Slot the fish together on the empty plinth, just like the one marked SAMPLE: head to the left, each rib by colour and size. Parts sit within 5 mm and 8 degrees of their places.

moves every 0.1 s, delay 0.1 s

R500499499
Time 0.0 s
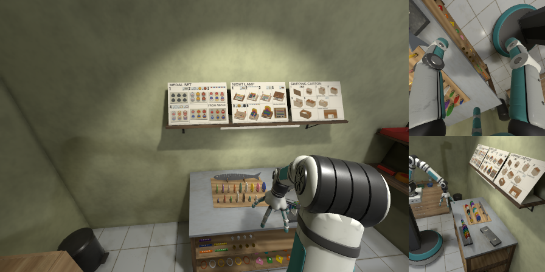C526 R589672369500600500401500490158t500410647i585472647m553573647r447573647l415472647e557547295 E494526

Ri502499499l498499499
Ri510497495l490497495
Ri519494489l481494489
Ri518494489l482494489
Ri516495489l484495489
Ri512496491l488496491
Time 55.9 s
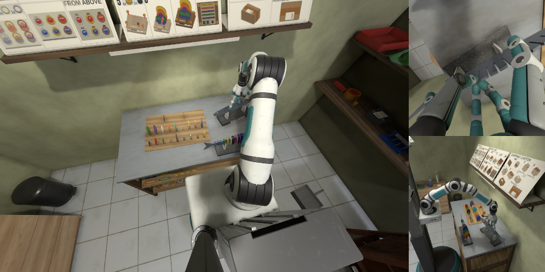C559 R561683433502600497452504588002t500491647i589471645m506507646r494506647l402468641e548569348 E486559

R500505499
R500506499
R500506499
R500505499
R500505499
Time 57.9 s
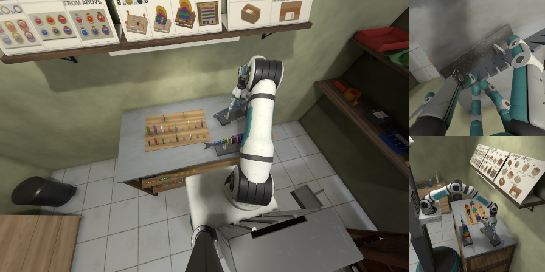C559 R561688433502600496453504588007t500488647i589471645m507509646r492508647l401468641e548571349 E486559

R500487499t500498500i506498497m501502500r499503500l497499498
R498486498i513496493m500502501l493498495
R489487492i513496492l488496491
R477490485500499500500i513496491l491497493
R468492479500493500500i511497492l493498494
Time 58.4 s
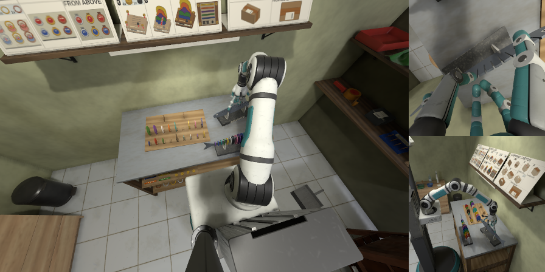C559 R558682431502600496452504588013t500485647i600467639m508511646r491511646l395466636e545565345 E486559

R463495476500486500500l494498495
R462497475500483501500i506498495
R462498475500482501500i504499496l497499497
R462499475500482501500i503499497r501500500
R462499475500481501500
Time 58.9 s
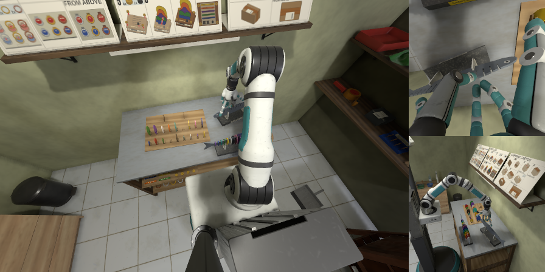C559 R537680418502600498430503571013t500485647i611464630m508512647r491511646l389464631e536555338 E486559

R463499475500481501500l497499497
R463500475500482501500
R463500475500482501500
R463501475500481501500
R463502476500481501500
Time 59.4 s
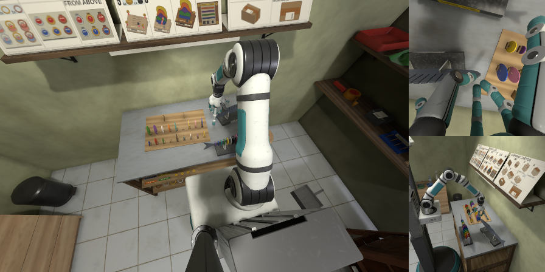C559 R516681405502600499409502542012t500485647i612464629m508512647r492511646l388464630e527549330 E486559

R463503476500482501500
R463504476500482501500
R463507475500481501500
R464509476500481501500
R465511477500482501500
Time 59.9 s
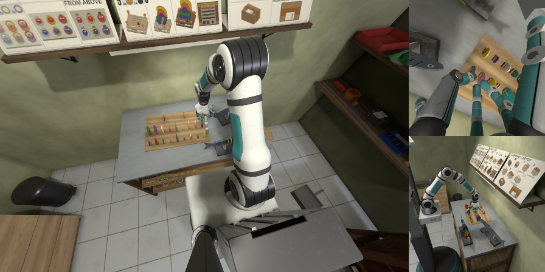C559 R495684392502600500400502507012t500485647i612464629m508512647r492511646l388463630e518547326 E486559

R466516477500483502500
R467521478500485502500
R472528481500491501500
R478532485
R488529491
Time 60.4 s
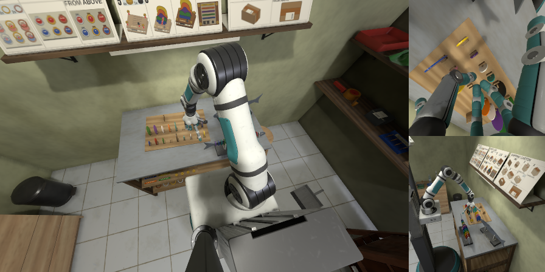C559 R477696380500600500402500481012t500485647i612464629m508512647r492511646l388463630e507553328 E486559

R496521496
R500511498
hold
hold
hold
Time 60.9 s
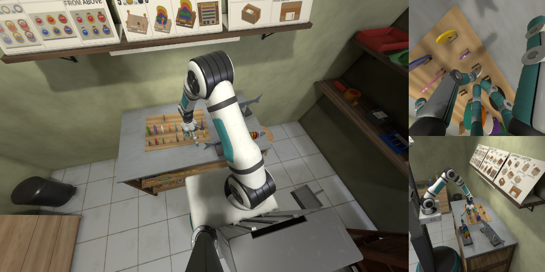C559 R475704379500600500402500482012t500485647i612464629m508512647r492511646l388463630e504557330 E486559

hold
hold
hold
R502499500
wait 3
R501505499
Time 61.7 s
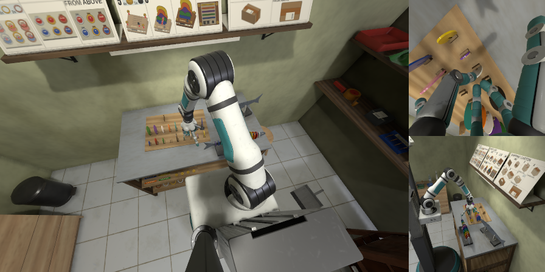C559 R475704379500600500402500482012t500485647i612464629m508512647r492511646l388463630e505557330 E486559

R501510499500499500500
R501510499
R502507500
hold
R501500499
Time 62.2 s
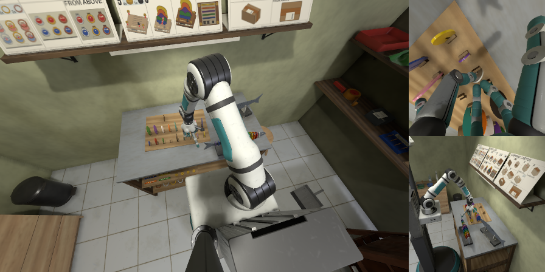C559 R475709379500600500402500481012t500485647i612464629m508512647r492511646l388463630e503560332 E486559

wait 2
Rt500502500m499499500r501499500l499500499
R501500499t500505500m497496500r503497500
R501501499t500505500
Rt500505500m497496500r503496500
R501499500t500505500m496495501r503496500
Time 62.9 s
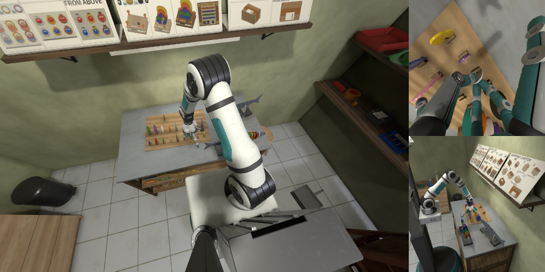C559 R475709379500600500402500481006t500490647i612464629m507509647r493509647l389464631e503560333 E486559

R501498500t500505500m495494502r504495501
R501496500t500502498m495495500r503497499
R501493499t500505496i498500502m496495494r504496496l500500499
R502488499t500508494i495501504m494493491r505495494l504501503
R502484499t500508495i494502505m495495492l506502505
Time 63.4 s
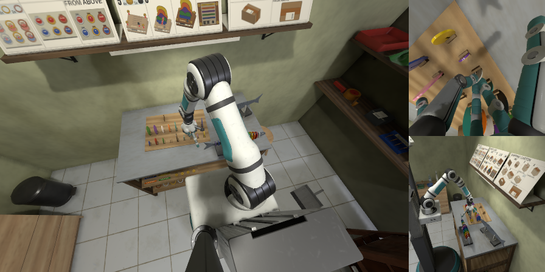C559 R475707379500600500402500481001t500491647i612464630m506506650r493506648l390464632e504558331 E486559

R501483499i494502505l506502505
R501484499t500506497i494502505m495495495l503501503
R501490500i494502505m495495496r504495496l502501501
Ri494502504r505494496
Ri494502504m495494496l503501502
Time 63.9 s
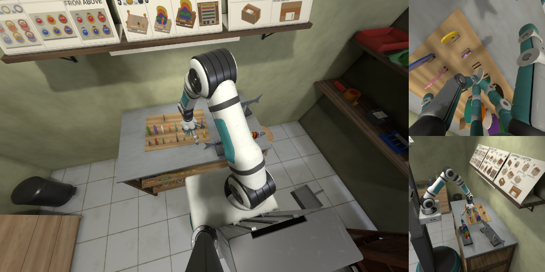C559 R475701379500600500402500481002t500493646i603466637m506508648r494508647l400468639e506555329 E486559

Ri494502504m495494495l506502503
R501496499i493502504
R502486500i493502504m494494495l504501502
R505475502i493502504l505501503
R512466506501498501500i495502503l505502503
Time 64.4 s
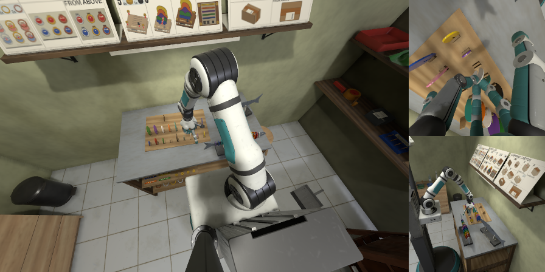C559 R476697379500600500402500481002t500493646i593469643m506508647r494507647l406470643e508551326 E486559

R519462511501495501500
R527465517501494501500m495494496l502501500
R534471523502494501500
R539478527502494501500
R541484528502494501500
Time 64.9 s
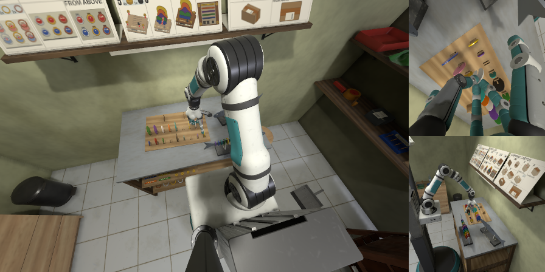C559 R489679389497600503404498472002t500493646i589471645m506508647r494507647l411471645e520544321 E486559

R542489528502494501500
R543492529502494501500
R543496529502494501500
R543498529502494502500
R541499527502495501500
